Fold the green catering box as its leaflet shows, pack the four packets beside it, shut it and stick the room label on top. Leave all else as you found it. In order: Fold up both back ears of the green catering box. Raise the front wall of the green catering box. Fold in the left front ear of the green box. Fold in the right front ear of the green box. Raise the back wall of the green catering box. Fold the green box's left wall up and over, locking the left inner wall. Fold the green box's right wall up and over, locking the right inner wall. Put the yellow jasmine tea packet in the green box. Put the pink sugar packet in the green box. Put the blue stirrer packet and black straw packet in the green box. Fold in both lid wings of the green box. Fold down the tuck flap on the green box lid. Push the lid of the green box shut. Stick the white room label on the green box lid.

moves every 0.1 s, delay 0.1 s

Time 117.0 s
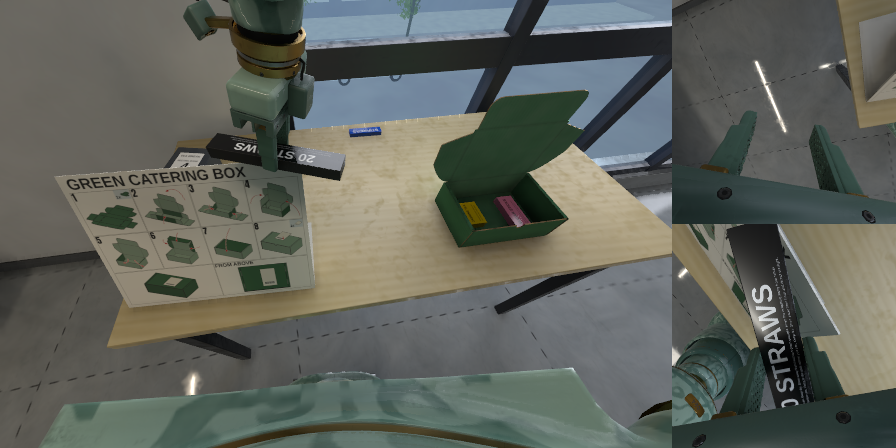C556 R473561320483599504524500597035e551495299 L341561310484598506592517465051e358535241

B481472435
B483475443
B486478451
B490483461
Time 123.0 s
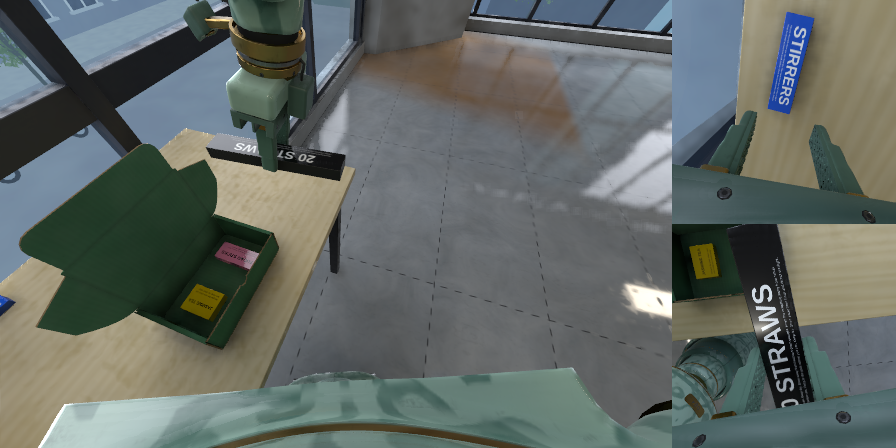C556 R473561320483599504524500597035e552495299 L301617268487599505592514464051e358537218

hold
hold
hold
L501499501
L502499501
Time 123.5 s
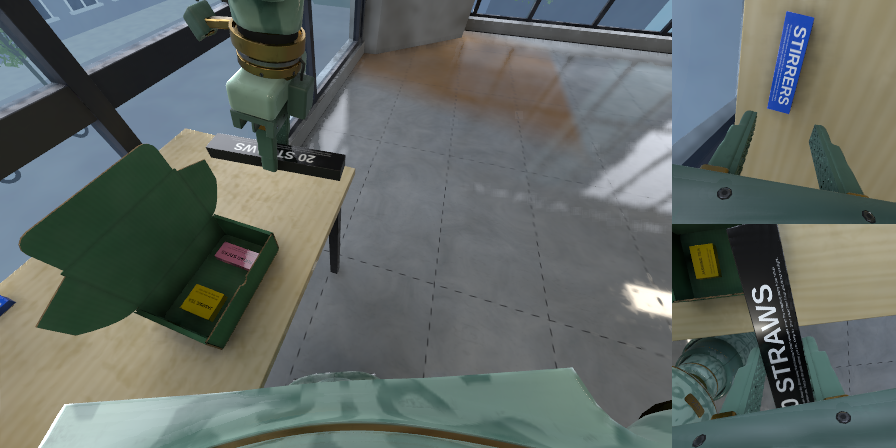C556 R473561320483599504524500597035e551495299 L301617268487599505592514464051e358537218

hold
hold
hold
L501513509
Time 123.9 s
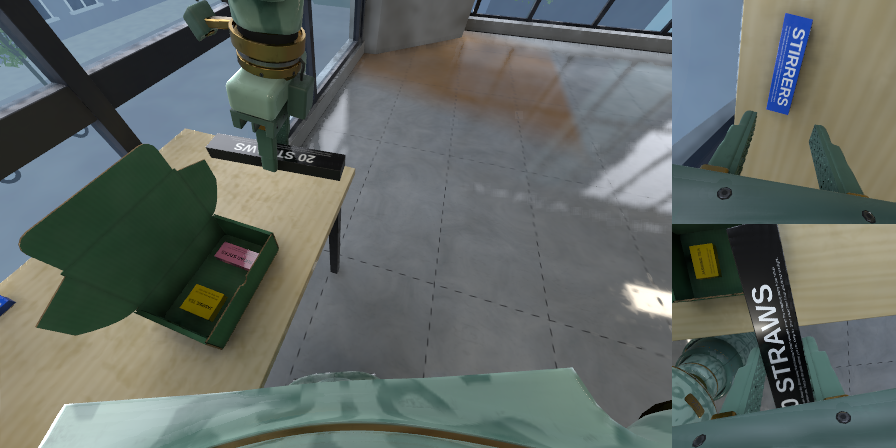C556 R473561320483599504524500597035e551495299 L302616268487599505592514464051e358537218

L502525519500499500500
L502530523
L501530520500499500500
L499530511
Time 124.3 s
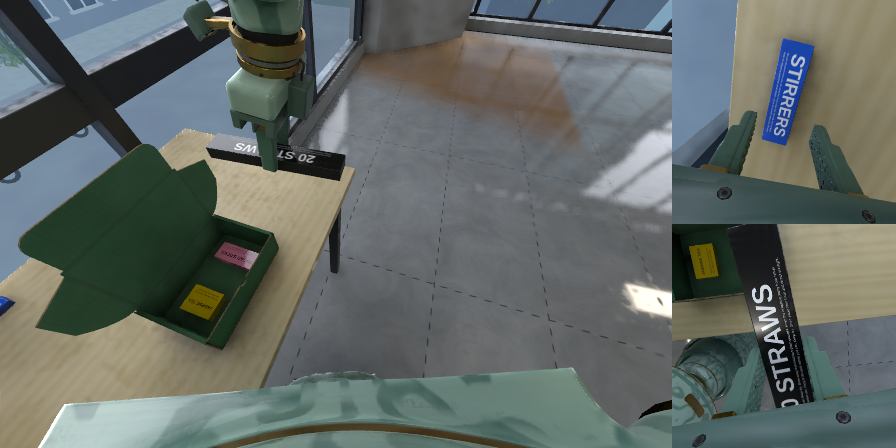C556 R473561320483599504524500597035e551495299 L302627276487599505593514465051e357541227

L497528504
L497521501
L499513501
L500505500
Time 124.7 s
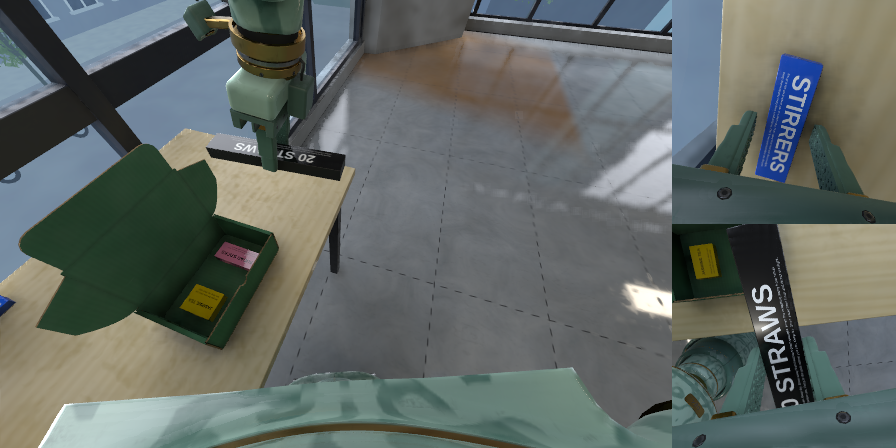C556 R473561320483599504524500597035e551495299 L301638278487599504593514465051e358547237

hold
L500501500500500500497
hold
L499500500500500500497
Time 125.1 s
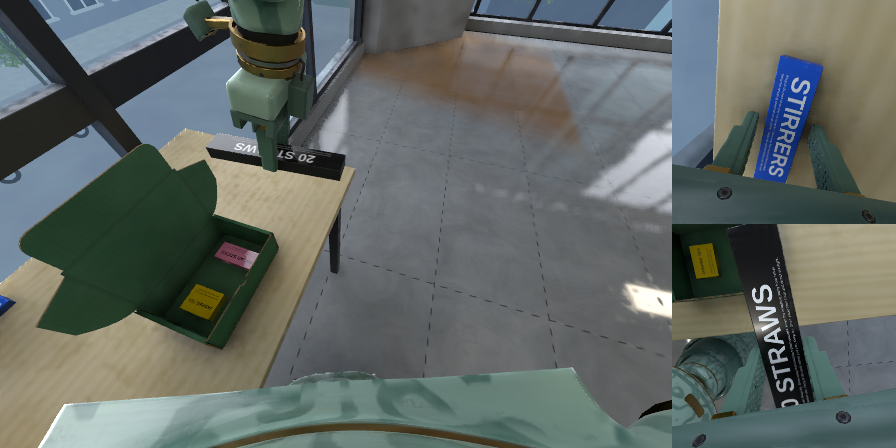C556 R473561320483599504524500597035e551495299 L301639278487599505593514465048e358548238

hold
L500500499500500501497
hold
L500500500500500500497
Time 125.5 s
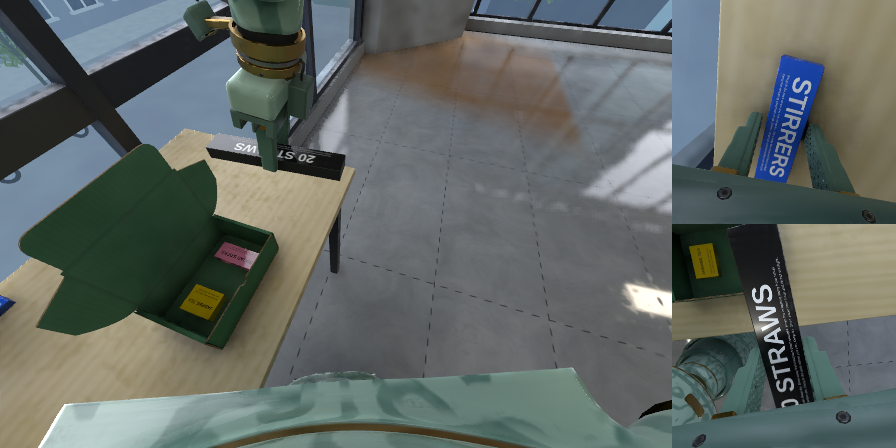C556 R473561320483599504524500597035e551495299 L301639278487599505593514465041e359548238

hold
L500500500500500500497
hold
L500500499500500500497
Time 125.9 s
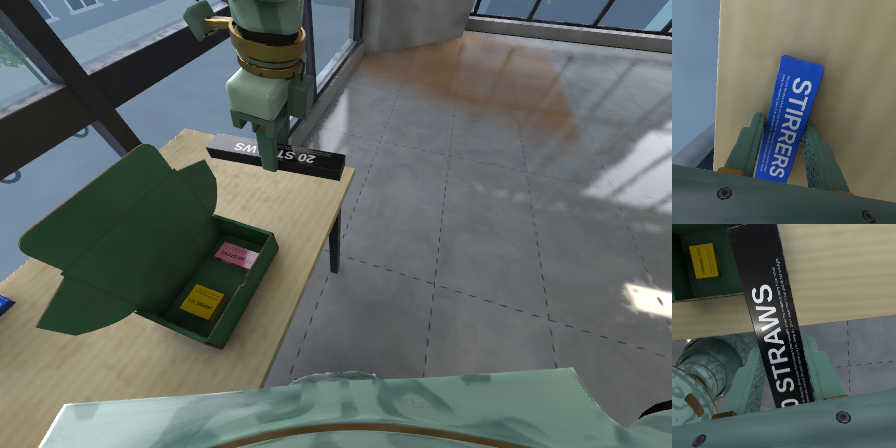C556 R473561320483599504524500597035e551495299 L301639278487599505593514465035e359549238

hold
L500500500500500500497
hold
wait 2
L502475499
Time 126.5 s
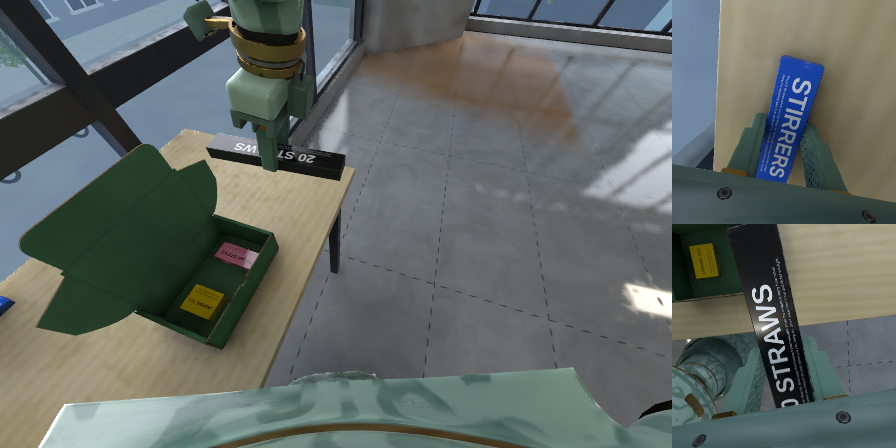C556 R473561320483599504524500597035e551495299 L301639278487599504593514465033e359549238

L505452500
L519447504
L534452509
L540455512
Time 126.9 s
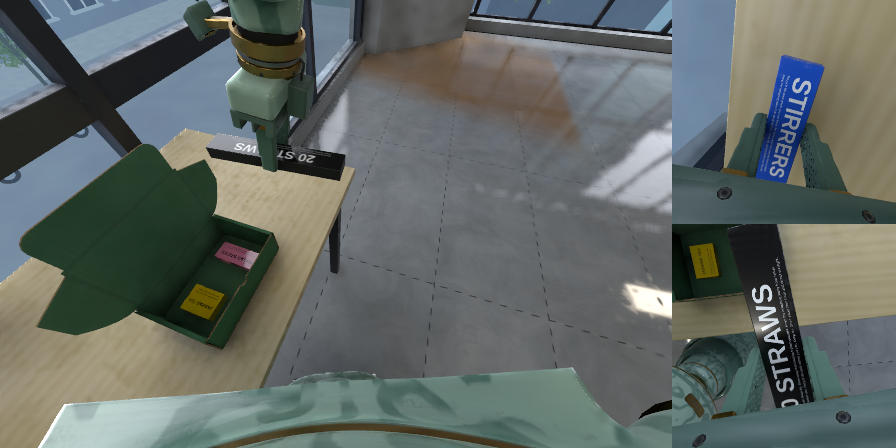C556 R473561320483599504524500597035e551495300 L307621280487599505593514465033e357541228

L541456513500500500500
L542456513e502496481
L542456513500500500500
L541456513
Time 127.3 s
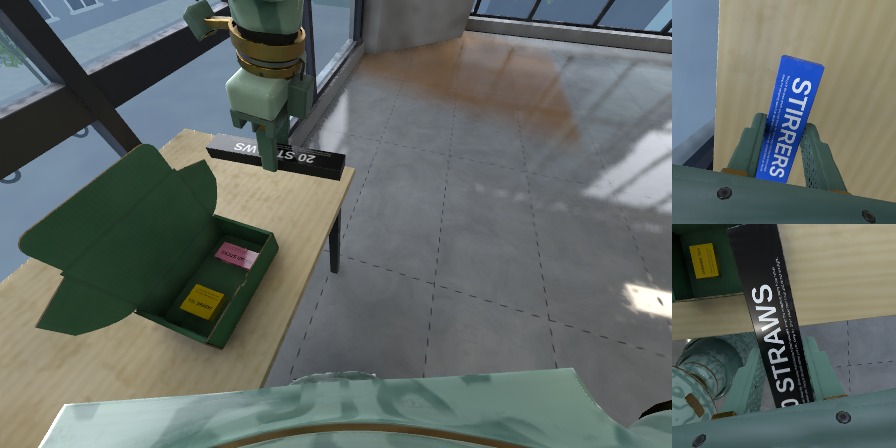C556 R473561320483599504524500597035e551495299 L325602285487599505593514465033e358536217

L541456513
L542456513
L543456513
L543456513500500500500
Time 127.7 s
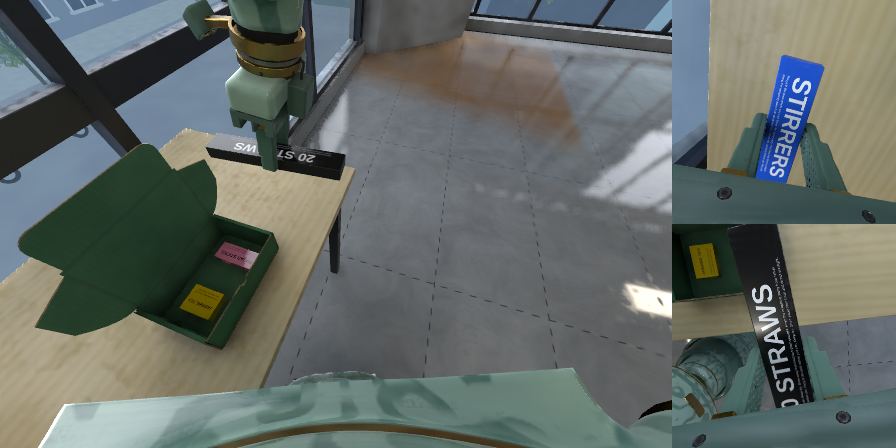C556 R473561320483599504524500597035e551495299 L343584291487599505593514465033e358534216

L542456513
L542456513
L539459512
L524474508
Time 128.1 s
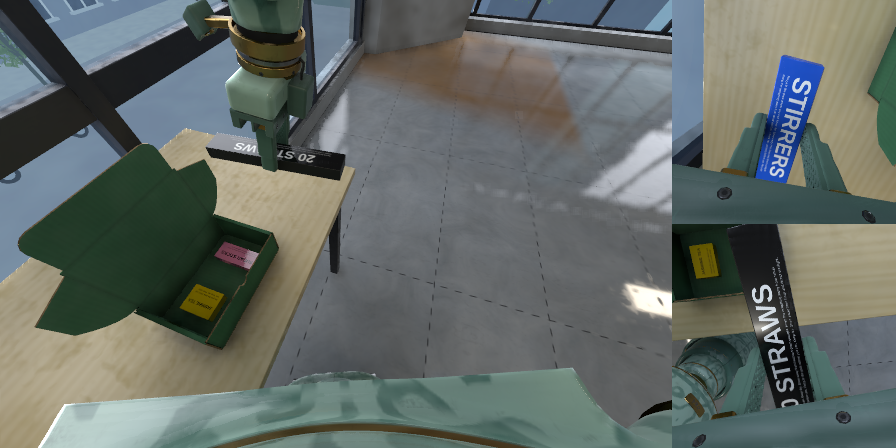C556 R473561320483599504524500597035e551495299 L361565296487599505593514465033e357534225

hold
hold
hold
hold
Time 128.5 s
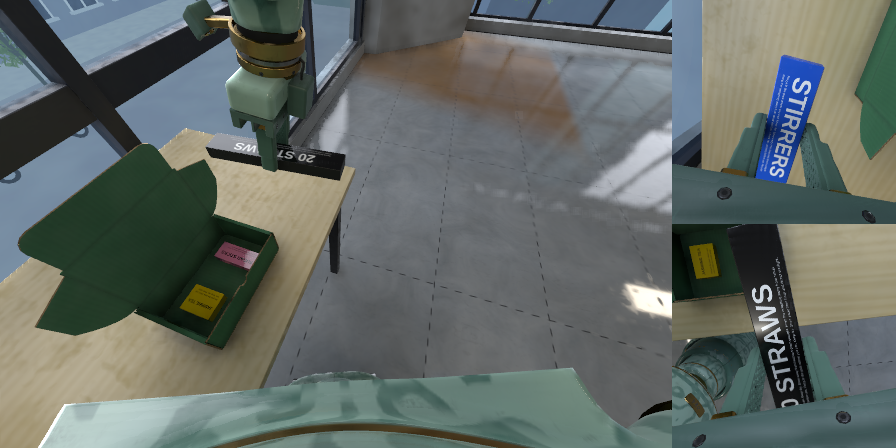C556 R473561320483599504524500597035e551495299 L365561298487599505593514465033e357535231

hold
L501499499
hold
L501499499
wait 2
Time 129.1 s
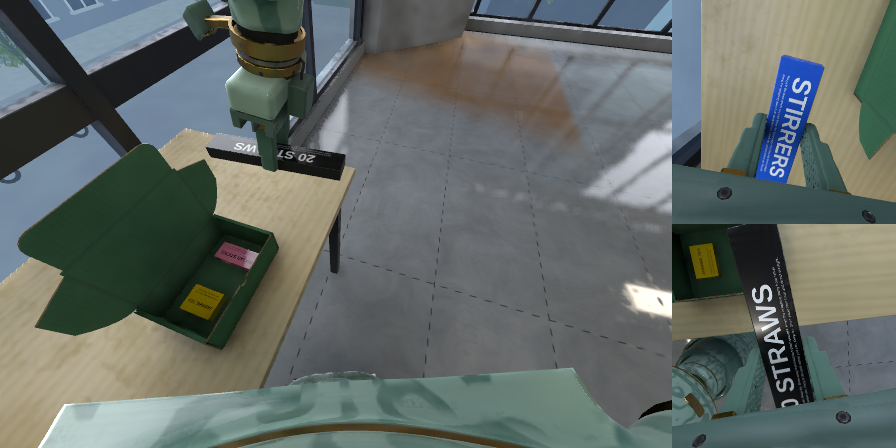C556 R473561320483599504524500597035e551495299 L365561297487599504593514465033e357535231

hold
B500499502
B500497508
B500494516
B501491525
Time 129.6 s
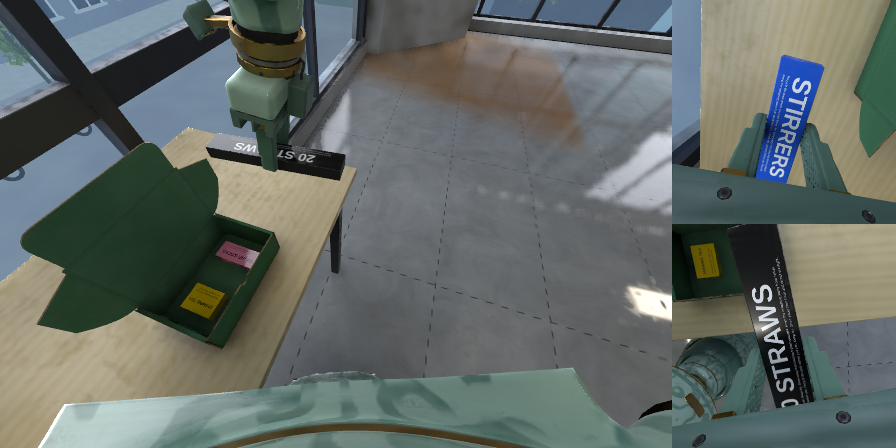C556 R473561320483599504524500597035e552495299 L365561297487599504593514465033e357535232

B501488534
B501484542
B501481549
B502479555
